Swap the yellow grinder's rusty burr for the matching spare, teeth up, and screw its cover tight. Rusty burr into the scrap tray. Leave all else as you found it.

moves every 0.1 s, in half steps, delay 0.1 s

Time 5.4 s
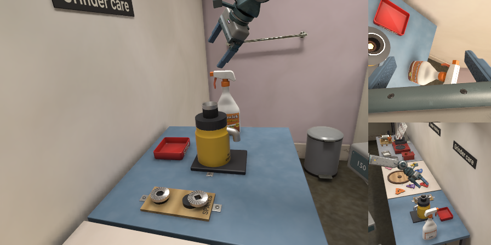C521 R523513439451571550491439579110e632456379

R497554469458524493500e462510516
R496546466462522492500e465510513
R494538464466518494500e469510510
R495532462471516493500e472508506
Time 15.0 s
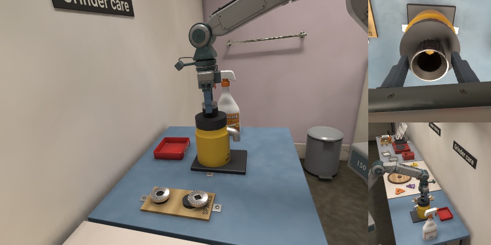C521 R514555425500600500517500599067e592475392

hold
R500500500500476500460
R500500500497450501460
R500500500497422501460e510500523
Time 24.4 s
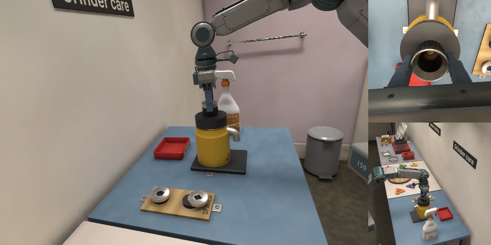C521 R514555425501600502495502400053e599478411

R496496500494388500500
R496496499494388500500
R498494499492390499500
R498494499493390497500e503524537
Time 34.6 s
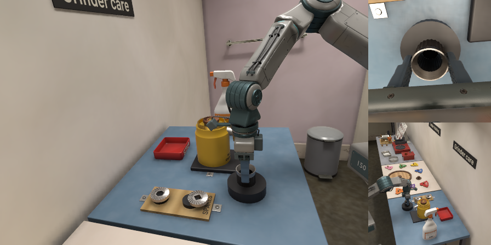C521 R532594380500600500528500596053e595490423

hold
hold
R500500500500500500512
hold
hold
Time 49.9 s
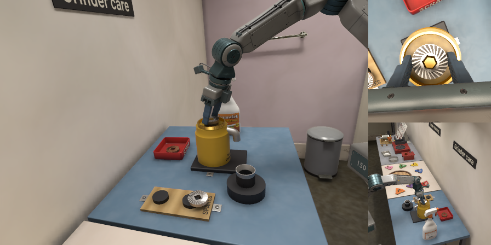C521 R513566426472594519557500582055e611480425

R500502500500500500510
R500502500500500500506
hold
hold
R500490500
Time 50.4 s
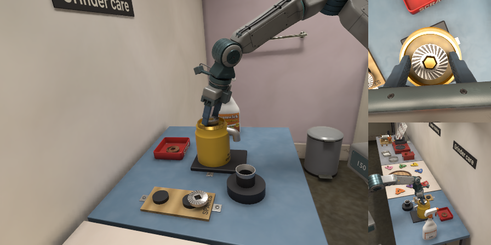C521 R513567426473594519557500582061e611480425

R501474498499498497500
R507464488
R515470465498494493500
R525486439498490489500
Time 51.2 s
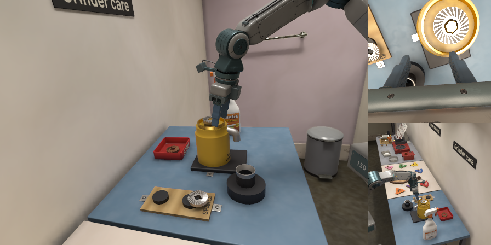C521 R520563408482597513548498587061e612476420

R539554408490480481500e466520504
R536558415489482483500
R531560430490484486500
R523556451493488489500
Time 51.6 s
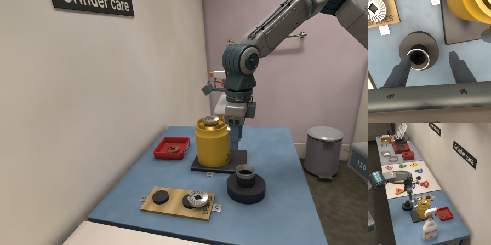C521 R529574388494600504535498594061e605480421

R513546471497492492500
R505530487497496497500
R501512496
hold
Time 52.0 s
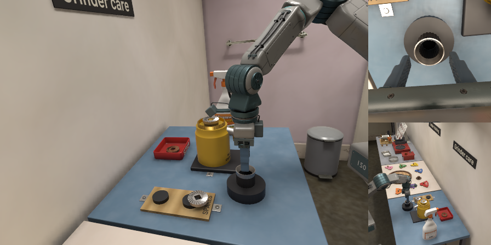C521 R532585380500600500529500596061e599485421

hold
hold
R497524501500500500508
R496548500
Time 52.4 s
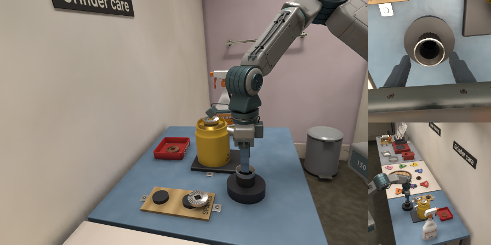C521 R532585380500600500529500596061e599485421

R496554499
R498542499
R501522498
hold
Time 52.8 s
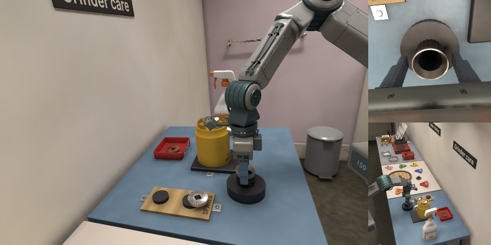C521 R532595380500600500529500596069e594489422

R500500500
hold
R500500500500500500460
R500500500500500500460
R500500500500500500460
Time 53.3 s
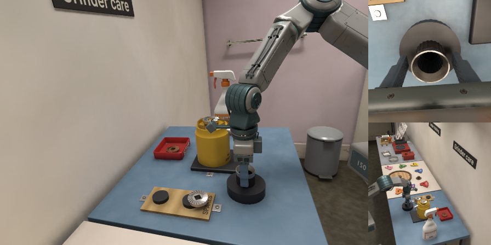C521 R532596380500600500528500596063e594490422

R500500500500500500490
R500496500500500500490
R500484500500500500490
R499464502e516490502
R499436504500504500500e528478500
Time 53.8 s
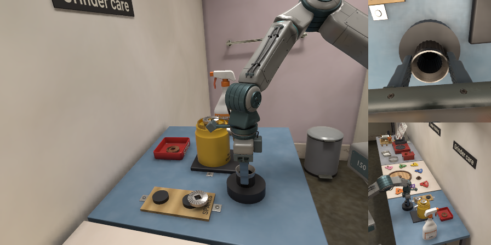C521 R532595380500600500529500596053e594489422

R498414512500508500500
R494398521500510500500
R488392532501512498500
R483394545501512498500
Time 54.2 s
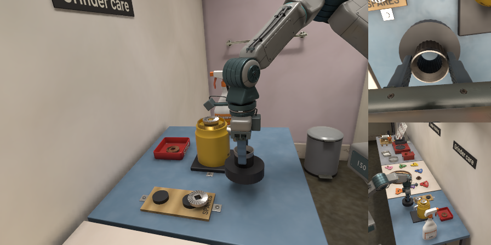C521 R531577383499600500533500594053e602482421

R477400555500514500500
R473408567500514500500
R469416576500514500500e507502509
R466428585500514500500
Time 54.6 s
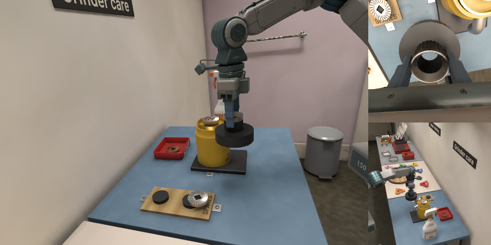C521 R526555395500600500543500590053e609478420

R465440594500514500500
R461464597500512500500
R463488593500510500500
R471522570500510500500
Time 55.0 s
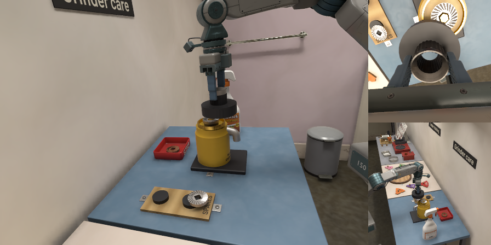C521 R518542414500600499551501586053e606481423

R481546544502508501500
R492550521
R498540506
R501522498
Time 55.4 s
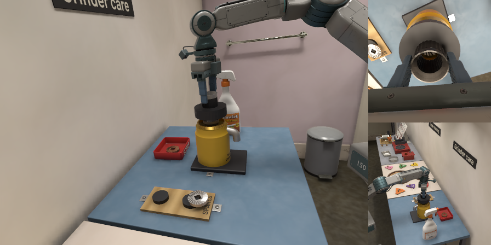C521 R514550425500600500556500583053e602487427

R501506498
hold
hold
R497502501
R497506501
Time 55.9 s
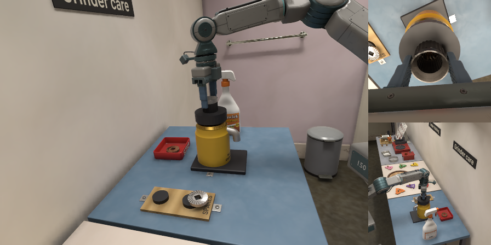C521 R514553425500600500556500583053e602488427

R497510501
R500508500
R500508500
R500506500500504500500e500508506
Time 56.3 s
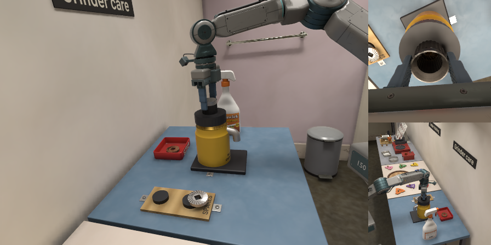C521 R513554425500600500556500583053e601488428

R500504500500524500500
R502500501500548500500
R502498501500576500500
R502500501501600498500
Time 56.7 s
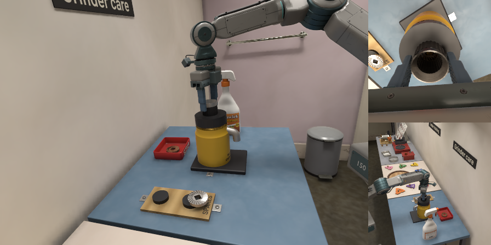C521 R513555426500600500570500571053e601488427

R502500501503610499500
R503500499503610499500e498480476
R503500499503610499500
R502500501501612498500
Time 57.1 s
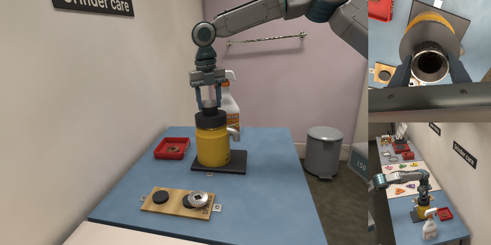C521 R514556426500600500600500502053e601484422

R500498500501612498500
R500500500501612498500
R500500500501612498500e495488474
R500500500501612496500
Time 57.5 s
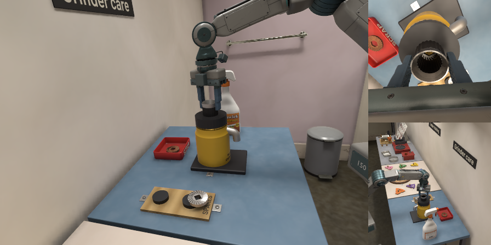C521 R514556425499600500568500427053e600480415

R501500498501612496500
R501500498501612496500
R499500497503612499500e491494478
R498500499503612497500
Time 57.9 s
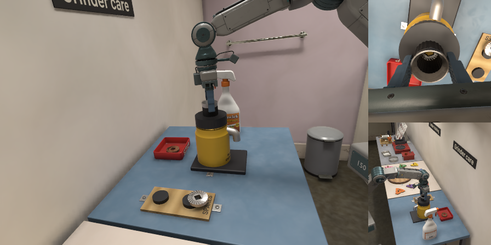C521 R514556425500600500491500400053e599477409

R498500499503612497500
R498502499503612497500
R498502499504610495500
R498502499504610495500
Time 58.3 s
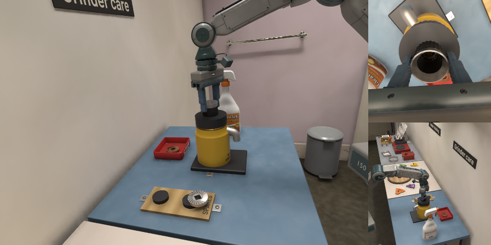C521 R514555425498600499420498440053e598476404

R498502499503612493500e484500479
R498502499503612493500
R497502501501612492500
R497502501499612491500
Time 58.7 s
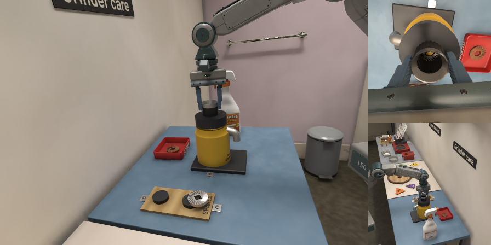C521 R514555425497600500402497519053e596474399

R497502501499610491500
R497502501497610490500
R497502501497612492500e480512490
R497504501496608494500
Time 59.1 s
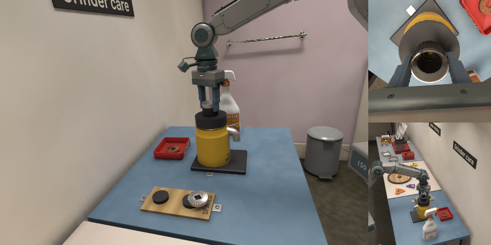C521 R514555425497600502448497586053e594474393

R497504501495588496500
R497504501495564496500
R496502499494534498500
R496502499494512498500
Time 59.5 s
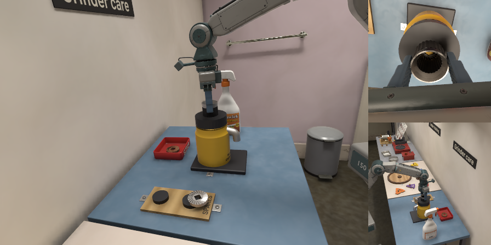C521 R514555426499600502512498599053e592475390

hold
hold
R498502499494472500514
R500502500493440502500
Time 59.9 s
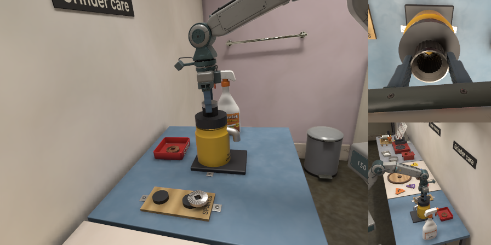C521 R514555426500600502518498598053e591475390

R503502499494410500500
R503500499496390500500
R501500498497382501500e510502530
R500500500497380501500
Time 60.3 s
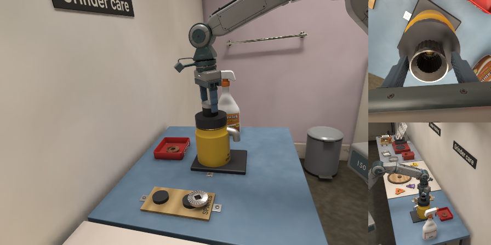C521 R514555426500600500458500591067e593475394

R502500501497380501500
R500500500497382501500
R500500500497382501500
R500498500497380501500
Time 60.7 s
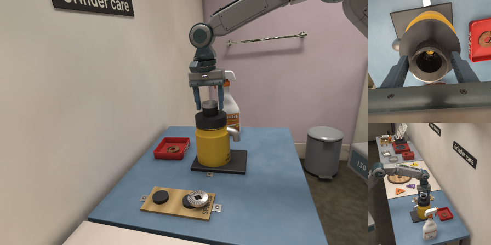C521 R514556425500600500403500524067e595475399

R500498500497380501500e510504530
R500500500497380501500
R502500501497380501500
R500500500499382502500
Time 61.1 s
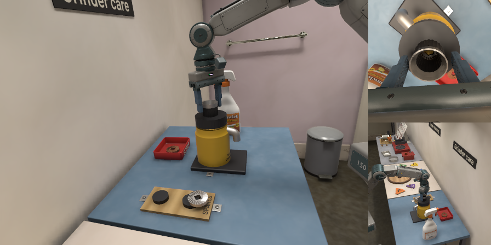C521 R514556425500600500421500439067e597476405

R500500500499382502500
R500500500497380501500e510512531
R500498500497380501500
R500498500499382502500
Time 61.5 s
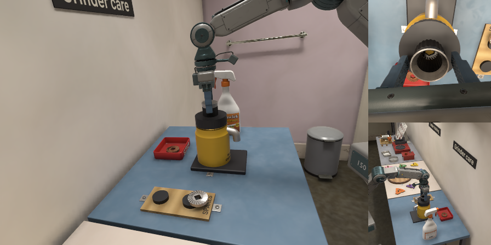C521 R514556425500600500498500400067e598478410

R501500498499382502500
R500500500497380501500e507516533
R499500502498380499500
R499498502499380502500
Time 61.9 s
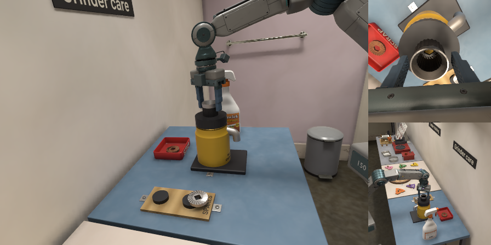C521 R514556425500600500576500435067e600480416

R501498498499380502500e507518533
R502498501499382502500
R499502502497382501500
R500500500498384499500
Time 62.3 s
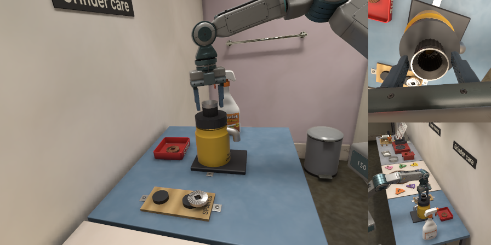C521 R514555425500600500598500519067e601484423

R501498498500402500500
R500500500499426502500
R500500500499460502500
hold
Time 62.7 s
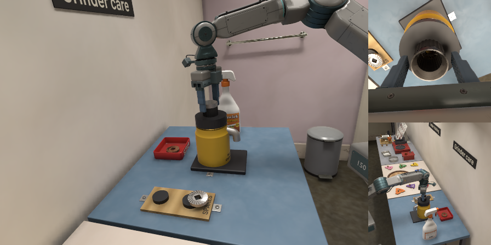C521 R514556425500600500561500580067e602488428

R500500500500498500500
Re498506506
hold
hold
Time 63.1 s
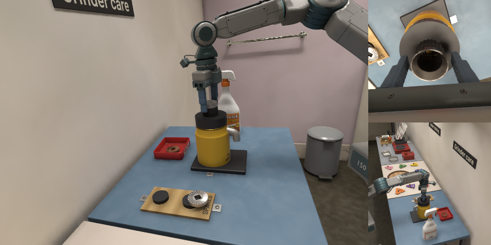C521 R514556425500600500555500583067e602489429

R501500498500524500460
R501500498501552498460
R500500500501580498460
R500500500503600499490
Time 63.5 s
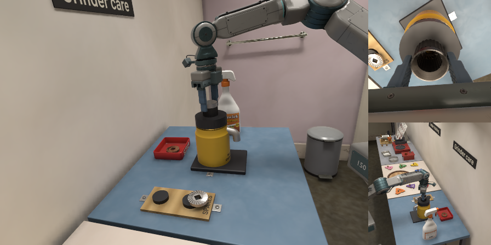C521 R514556425500600500570501572053e602488427

R500500500503610499490e495482474
R500500500503612497490
R500502500501612496500
R498502499501610496500
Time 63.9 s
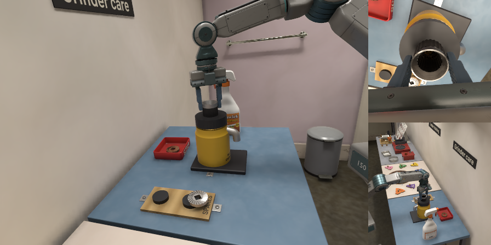C521 R514556425499600500600501501053e602483422

R498502499501610496500
R498502499502612494500
R498502499500612494500e488494476
R498502499500612496500
